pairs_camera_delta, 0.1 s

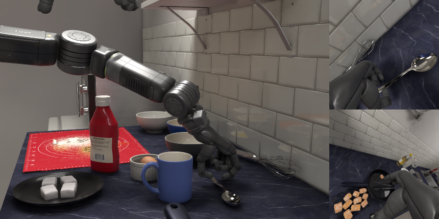R -95 -130 441, 0 99 16, 94 5 -34, 96, tips 15 -12 123, 21 106 124, 4 106 125, -13 107 122, -28 104 102. L 128 175 903, -9 98 15, -98 -6 -19, 12, tips 17 -28 106, 17 -66 108, 6 -43 74, -10 -40 66, -21 -39 60. Camera 1234, 0 -99 -17

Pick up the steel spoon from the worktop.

R: position x=+0 y=+0 z=+0 | L: position x=+0 y=+1 z=+0 rotation rx=+0.0 ry=+0.5 rz=+0.2 grip=+1 thumb thumb_x=+0 thumb_y=+0 thumb_z=+0 index index_x=+0 index_y=+0 index_z=+0 middle middle_x=+0 middle_y=-1 middle_z=+0 ring ring_x=+0 ring_y=+0 ring_z=+0 little little_x=+0 little_y=+0 little_z=+0
